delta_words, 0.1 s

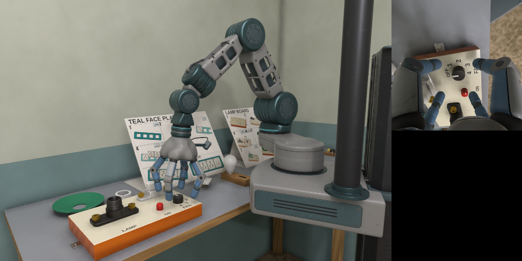R -66 295 768, -12 99 -5, -25 -8 -97, 88, tips 0 -55 158, 57 0 158, 0 52 158, -52 0 158. Base. Camera 374, 0 15 99, 100 2 0

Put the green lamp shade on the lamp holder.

R left 33 up 41 away 2 tipaway 1 ccw 1 tipleft 8 open 68t500463500i536500500m500540500r460500500 B500500500
